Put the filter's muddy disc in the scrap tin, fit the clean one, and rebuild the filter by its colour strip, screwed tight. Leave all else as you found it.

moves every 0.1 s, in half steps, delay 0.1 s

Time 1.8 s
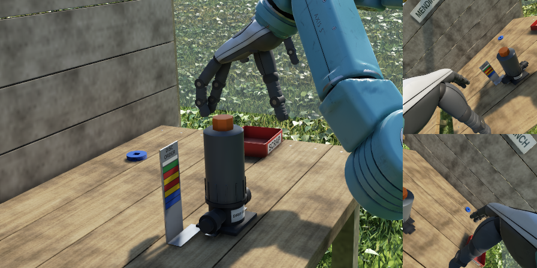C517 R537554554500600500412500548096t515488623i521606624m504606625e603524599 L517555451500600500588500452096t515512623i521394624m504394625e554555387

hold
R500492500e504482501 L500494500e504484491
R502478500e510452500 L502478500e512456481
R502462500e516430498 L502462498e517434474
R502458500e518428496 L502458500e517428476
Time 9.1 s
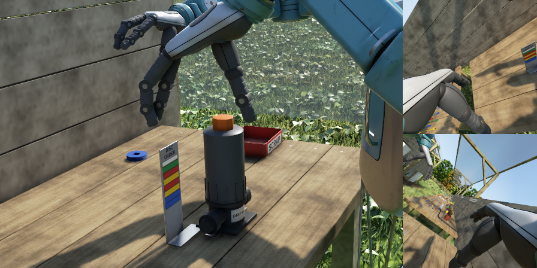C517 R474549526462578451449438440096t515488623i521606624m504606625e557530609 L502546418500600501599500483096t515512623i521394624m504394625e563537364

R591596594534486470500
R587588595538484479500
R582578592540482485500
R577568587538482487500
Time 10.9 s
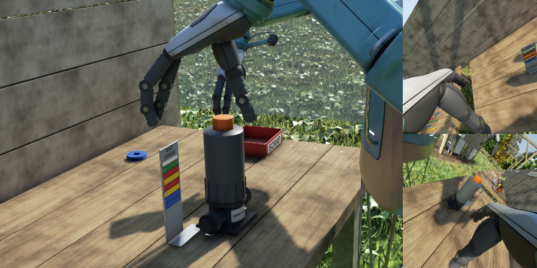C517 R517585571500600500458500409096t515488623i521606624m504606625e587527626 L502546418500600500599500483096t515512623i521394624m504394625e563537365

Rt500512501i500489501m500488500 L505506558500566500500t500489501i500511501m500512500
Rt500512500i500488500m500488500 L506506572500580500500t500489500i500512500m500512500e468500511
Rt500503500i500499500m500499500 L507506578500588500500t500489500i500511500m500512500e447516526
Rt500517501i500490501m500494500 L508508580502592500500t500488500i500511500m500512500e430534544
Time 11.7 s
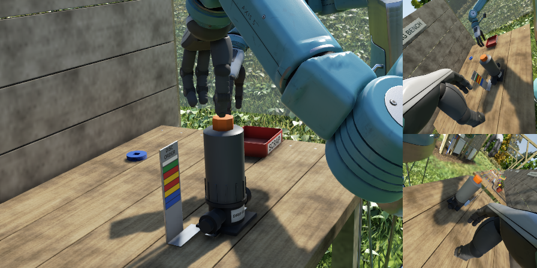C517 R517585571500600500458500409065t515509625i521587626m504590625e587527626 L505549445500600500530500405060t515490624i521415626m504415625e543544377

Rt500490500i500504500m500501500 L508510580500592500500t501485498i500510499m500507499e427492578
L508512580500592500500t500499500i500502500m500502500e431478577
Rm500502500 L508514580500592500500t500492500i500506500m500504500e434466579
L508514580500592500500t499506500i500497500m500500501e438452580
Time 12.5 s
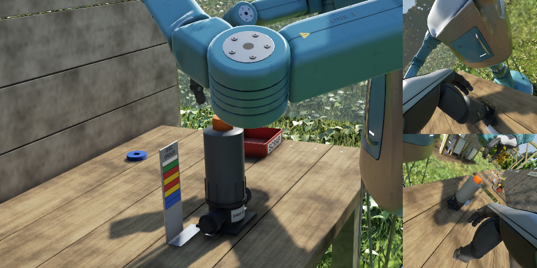C517 R517585571500600500458500409069t515505625i521588626m504589625e587527626 L508554479500600500414500449051t515486624i521420625m504420626e515532413

L508518580500592502500e482430627
L508518580500590500500e497432634
L507518576500588500500e513434632
L508518570502582500500e524450626
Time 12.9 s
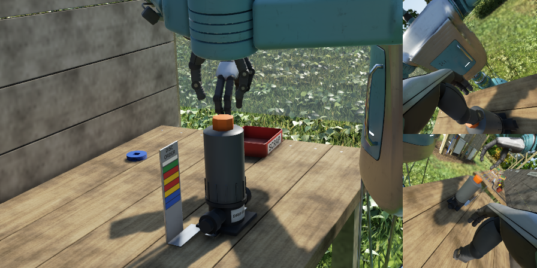C517 R517585571500600500458500409069t515505625i521588626m504589625e587527626 L510558496501600499401501512052t515487624i521419625m504420626e511518439

L506514554502564502500e525472595
L504508538500542502500e522486563
L500504518500522502500e513490532
hold
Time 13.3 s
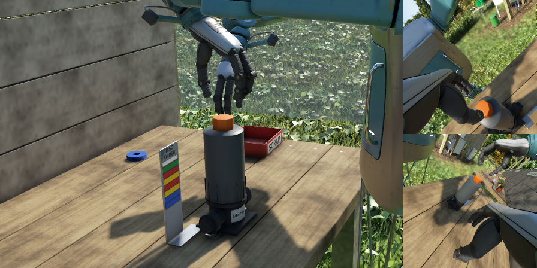C517 R517585571500600500458500409069t515505625i521588626m504589625e587527626 L511561508500600499417500556052t515487624i521419625m504420626e516511460

hold
hold
L500520502t500499500i500501500m500501499
L500538502t500490499i500506500m500504499
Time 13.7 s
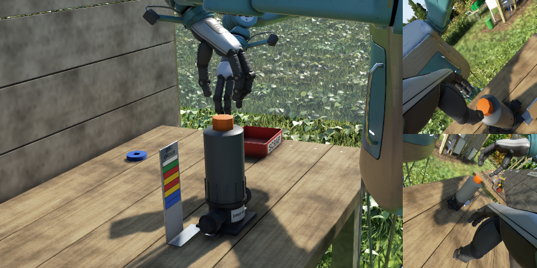C517 R517585571500600500458500409069t515505625i521588626m504589625e587527626 L511561509500600500419500559052t515487624i521419625m504420626e516510461

L500546502t500498500i500502500m500503500
L498542500t500492500i500505500m500503500
L500538500t500502500i500499500m500500501
L500530500t500502500
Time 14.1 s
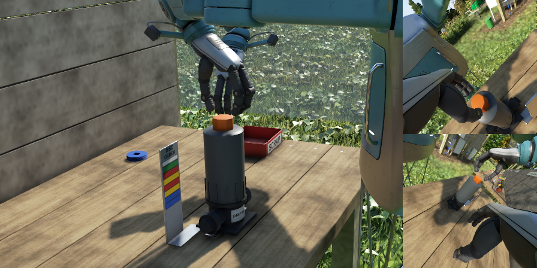C517 R517585571500600500458500409069t515505625i521588626m504589625e587527626 L511569509500600500419500559044t515482624i521423625m504423625e516515462

L500518500i500499500m500499500
hold
hold
Lt500498500i500502500m500503500
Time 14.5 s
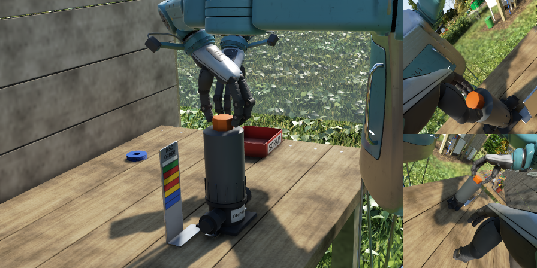C517 R517585571500600500458500409069t515505625i521588626m504589625e587527626 L511574509500600500419500559046t515483624i521423625m504422625e516518462

Lt500492500i500508500m500509500
Lt500488500i500512500m500512500
Lt500492500i500508500m500507500
Lt501491499i500504499m500500499
Lt502476493i499513496m500504497
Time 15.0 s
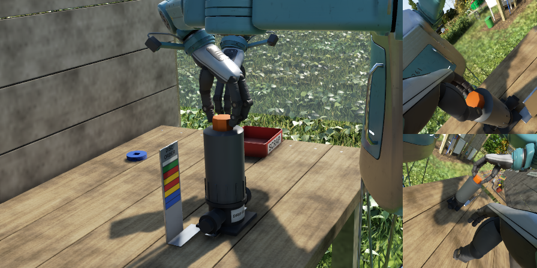C517 R517585571500600500458500409069t515505625i521588626m504589625e587527626 L511573509500600500419500559036t515480625i521428626m504430626e516518462

Lt504462486i499522492m500509495
Lt504463486i499523492m500510496
Lt504461485i499527491m501514496
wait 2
Lt504461484
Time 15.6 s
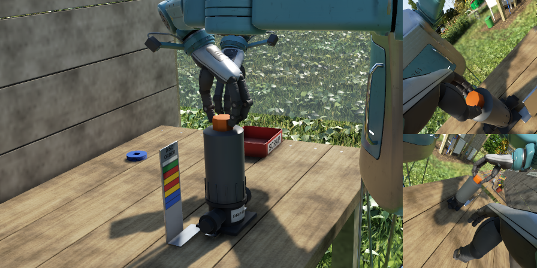C517 R517585571500600500458500409069t515505625i521588626m504589625e587527626 L511574509500600500419500559033t515478624i522429625m504430625e516518462

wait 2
L502500500500454500500e490498474
L502500500500410500500
L502500500502390500500e474504414
L502500502502388500500t513461484
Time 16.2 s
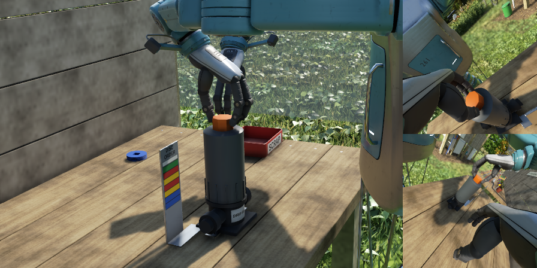C517 R517585571500600500458500409069t515505625i521588626m504589625e587527626 L510574509499600499405499532032t508477624i523430625m505430625e514518456

L503500503502386500500e484496393
L501500504502386500500t515460484
L502500500502386500500t511463486i497522492m500511496e500480391
L502500500502388500500t510459483i497525491m500512495
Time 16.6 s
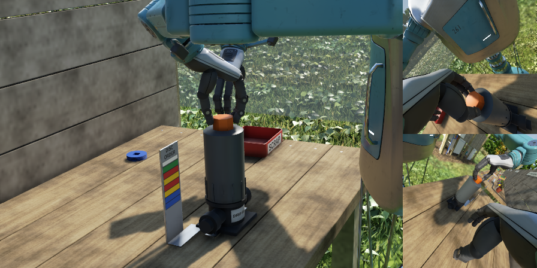C517 R517585571500600500458500409069t515505625i521588626m504589625e587527626 L510573509499600500412499453033t513478624i523430625m505431625e511517435

L502500500502396500500m500511496e513454421
L504500499502404500500e518422453
L504500499500420500500t507460484
L504500501500442498500
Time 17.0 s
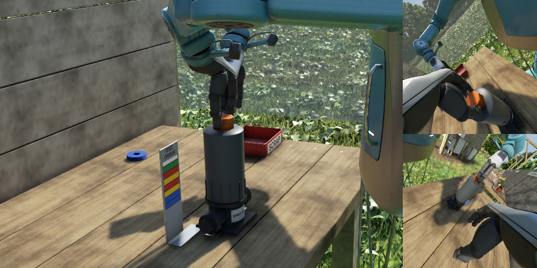C517 R517585571500600500458500409069t515505625i521588626m504589625e587527626 L510573509499600500468500405033t516478624i520429625m503432625e513507419

L504500501500456498500e516434517
L504500501500460500500
L504500501500460502500
L504500501500460500500e526432541
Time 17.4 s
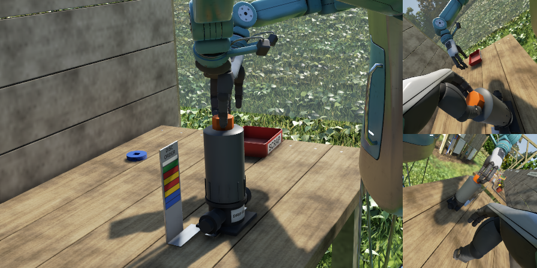C517 R517585571500600500458500409069t515505625i521588626m504589625e587527626 L510573509500600500505500400033t515478624i520429625m503431625e517492422

L506500501500456500500e509478512
L504500501500452500500e487534487
L502500502500448502500e477558481
L502500502500444502500
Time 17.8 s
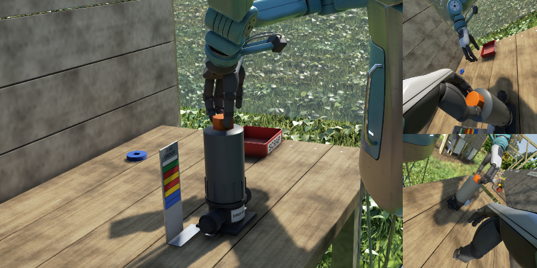C517 R517585571500600500458500409069t515505625i521588626m504589625e587527626 L510573509501600500536499407033t514478624i520429625m503431625e519486424

L503500503500426502500
L503498503498406502500e489512562
L503498503500392502500e493504588
L503498503500388502500e501500602
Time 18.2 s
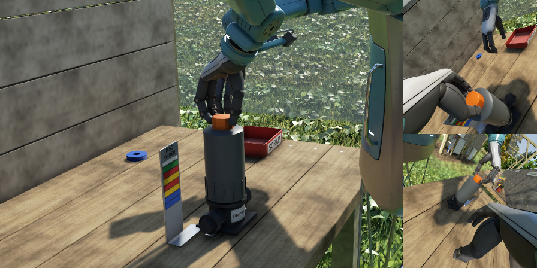C517 R517585571500600500458500409069t515505625i521588626m504589625e587527626 L510573509501600500578499437033t515477624i520428625m503431625e515493428

L501498504500388502500
L501498504498388502500t505461484e511512604
L501498506498388502500
L501498506498388502500e497574570
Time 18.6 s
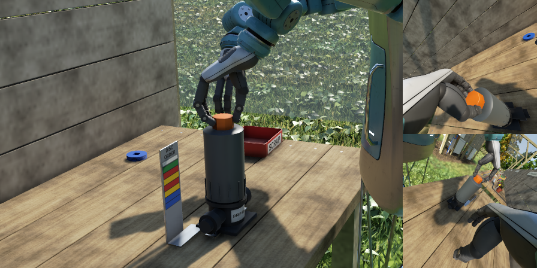C517 R517585571500600500458500409069t515505625i521588626m504589625e587527626 L511573509501600501599499513033t516477624i520428625m503431625e516495448

L501498504498388500500e491606553
L500498502498390500500t505467488i500524493m501511497
L500498502498424500500t502485497i500510498m501504499
L500498502498466502500t499500500i500499500m500499500
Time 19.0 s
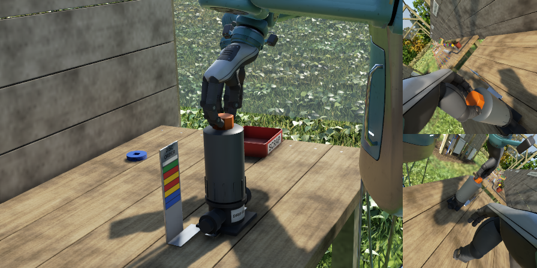C517 R517585571500600500458500409069t515505625i521588626m504589625e587527626 L511573509501600501560499580033t515477624i520428625m503431625e516510460

Lt500501500m500499500
Lt500502500i499499500m500499500
Lt500502500i499499500m500498500
Lt500504500i500496500m500496500
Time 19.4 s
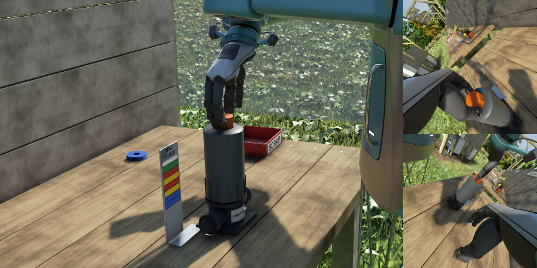C517 R517585571500600500458500409069t515505625i521588626m504589625e587527626 L511573509500600500548500588037t515479624i520425626m503428626e516512462

Lt500505500i501495500m501495500
Lt501503500
Lt501500500i501500500m501499500
L500500500500504500500t500501500m500499500
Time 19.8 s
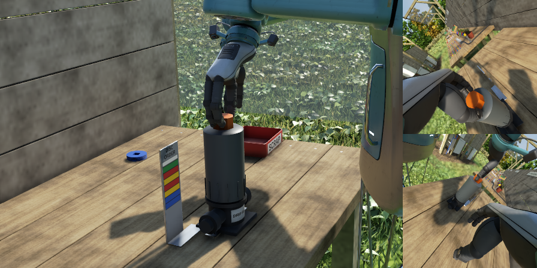C517 R517585571500600500458500409069t515505625i521588626m504589625e587527626 L511573509500600500548500588046t515483624i520421626m504424626e516512462

L500500500500536500500
L500500500500578498500t500501500e487490462
L500500498500604498500i500501500e480496439
L500500498500612500500
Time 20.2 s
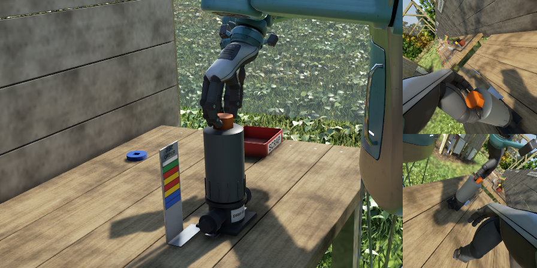C517 R517585571500600500458500409069t515505625i521588626m504589625e587527626 L511573509500600500569500572047t515484624i521422626m504423626e515510459

L500500500500612500500
L500500502500610500500e490476412
L500500500500610500500
L502500498500610500500
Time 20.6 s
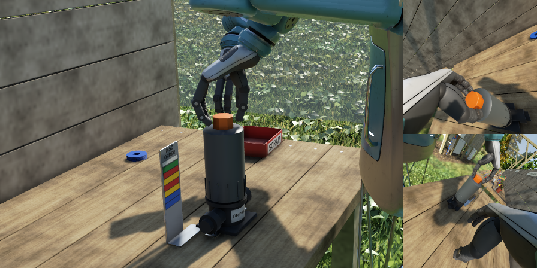C517 R517585571500600500458500409069t515505625i521588626m504589625e587527626 L511573509500600500600500500046t515484624i521423626m504423626e512507442

L500500498500612498500e506500398
L498500498500610498500
L500500500500600500500e513488429
L500500500500588500500
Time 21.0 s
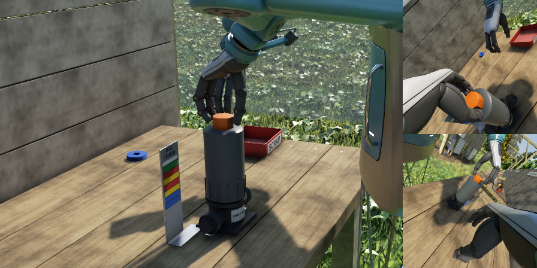C517 R517585571500600500458500409069t515505625i521588626m504589625e587528626 L511573509500600499569499428046t515484624i521423626m504423626e513506422

L498500500500580498500
L498502500500576498500
L496500501500574500500e496528493
L498500500500574500500m501500499
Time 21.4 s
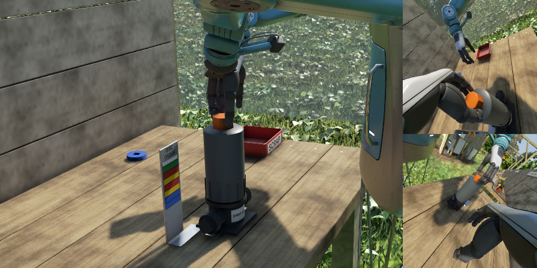C517 R517585571500600500458500409069t515505625i521588626m504589625e587527626 L511573509500600499516499401046t515484624i521423626m504423626e514504416

L500500500500580500500
L500500500500588500500
L500500500500598498500
L502502500500606498500
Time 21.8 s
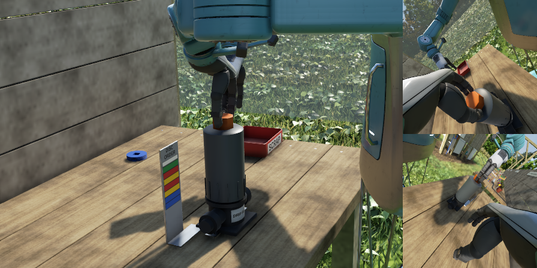C517 R517585571500600500458500409069t515505625i521588626m504589625e587527626 L510573509500600500460499408046t515484624i521423626m504423625e512515419

L502500502500610500500e493522596
L500500502500612502500
L500500500500614502500e507498611
L500500500498614500500
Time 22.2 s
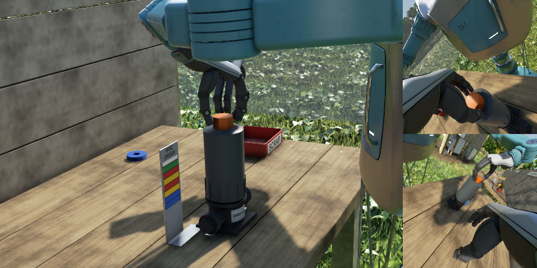C517 R517585571500600500458500409069t515505625i521588626m504589625e587527626 L511573509500600501407501462046t515484624i521423626m505423625e511522437

L498500500497612503500
L498500500498612502500e525486591
L498500500498588502500
L498500500498546502500
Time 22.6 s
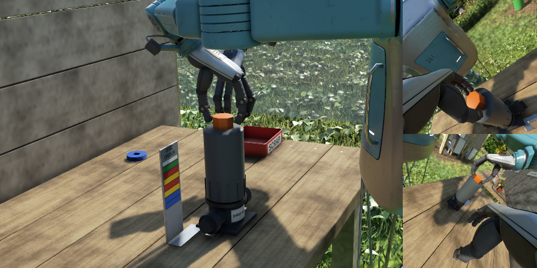C517 R517585571500600500458500409069t515505625i521588626m504589625e587527626 L511573509501600501409501541046t515484624i521423626m505423625e514521458

hold
L498500498
Lt500494500i500507499m500505500
Lt500489500i500512499m500511500
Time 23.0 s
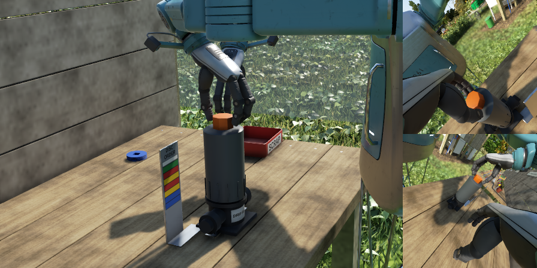C517 R517585571500600500458500409069t515505625i521588626m504589625e587527626 L511573509501600500419501559046t515484624i521423626m505423625e516520462

Lt500495499i500504499m500501500
Lt501484496i500510498m500503499
Lt503470490i500519494m500505497
Lt504462486i499525492m500510496
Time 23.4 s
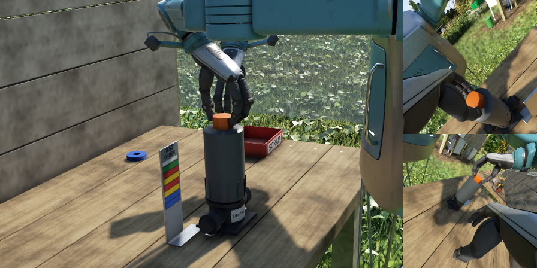C517 R517585571500600500458500409069t515505625i521588626m504589625e587527626 L511573509500600500419500558037t515479624i521428625m505427625e516520462

Lm500509497
Lt504462486i499527491m500511497
hold
hold
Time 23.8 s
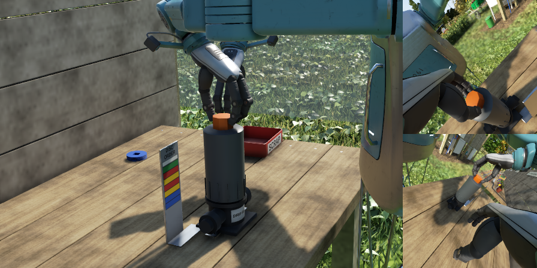C517 R517585571500600500458500409069t515505625i521588626m504589625e587527626 L510573509500600500419500558033t515477624i522429625m504430624e516520462

Lt505462485
L502500500500492500500
L502500498500456500500
L502500498500416500500e481506441
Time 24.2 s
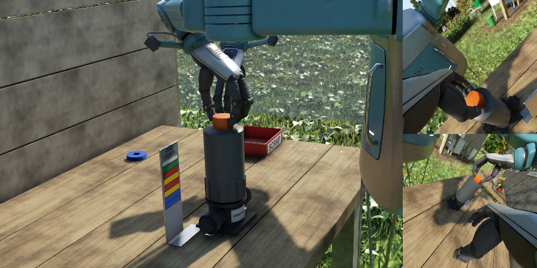C517 R517585571500600500458500409069t515505625i521588626m504589625e587527626 L511573509500600500416500554033t514478624i523429625m504431624e516520462

L502500498500392500500
L502500500500386500500e478504402
L502500500500386500500
L502500500502388500500t508461485m501509497
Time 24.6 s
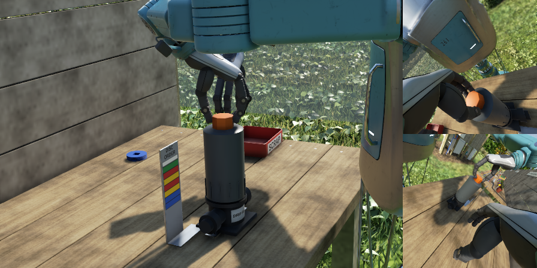C517 R517585571500600500458500409069t515505625i521588626m504589625e587527626 L510573509499600500402499482032t513478624i523430625m504431624e512521446

L502500500502388500500e500490389
L502500500502388500500
L504500499502394500500e511466413
L504500499502404500500t509461484m500509497e513446440
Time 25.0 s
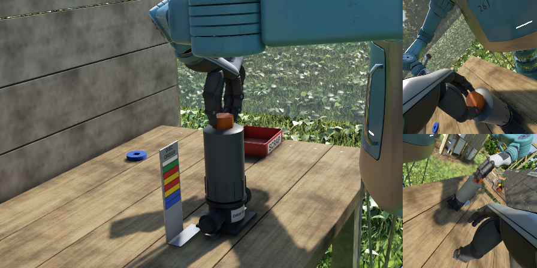C517 R517585571500600500458500409069t515505625i521588626m504589625e587527626 L510573509499600499444499417033t513478624i523430625m504430624e511519425

L504500499502414500500e514426464
L504500501502422500500
L504500501502430498500t510461485i497526491
L506500501500430498500e503488497
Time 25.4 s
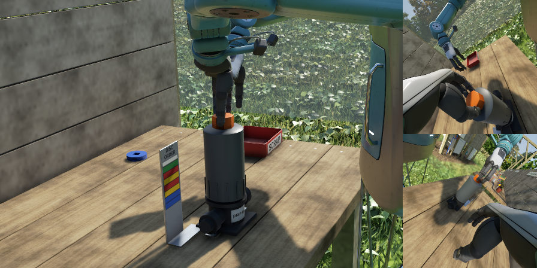C517 R517585571500600500458500409069t515505625i521588626m504589625e587527626 L510573509499600500501500400032t513477624i523430625m504430624e514506416

L506500501500426500500e495532495
L504500501502418500500e490552508
L505500503502410502500
L503498503502398502500
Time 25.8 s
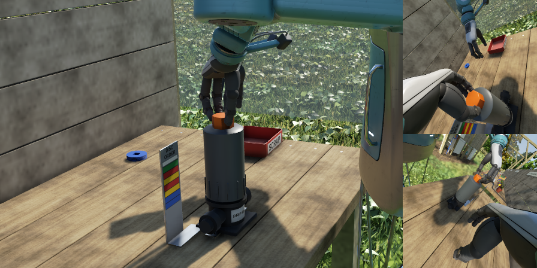C517 R517585571500600500458500409069t515505625i521588626m504589625e587527626 L510573509500600499553499415032t514477624i522429625m504430624e513508416

L503498505502390500500e487506587
L503498505502388500500
L503498505500388502500e498506611
L503498505500388502500t510462484e507500611
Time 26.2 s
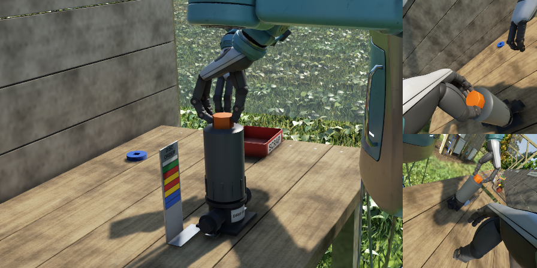C517 R517585571500600500458500409069t515505625i521588626m504589625e587528626 L510573508501600500597499476033t514477624i522429625m504430624e511511431

L501498506500388502500e518468609
L501498504500388502500e524464599
L499498506500386502500e518516578
L499498504500386500500e515540564
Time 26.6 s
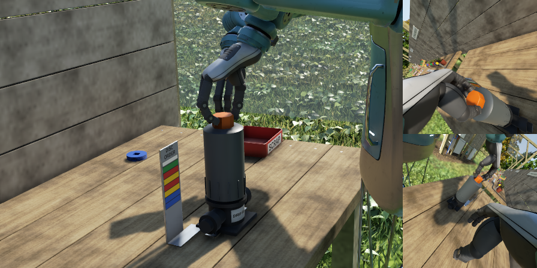C517 R517585571500600500458500409069t515505625i521588626m504589625e587527626 L511572508500600500585500553032t516477624i522428625m504430624e514507452

L499498504500412500500t504480495i498515497m501505499e514518546
L499498504498454502500t499500500i500501500m501500500
L498498502500486502500t499501500i500499500m500499500
Lt500502500m500499500
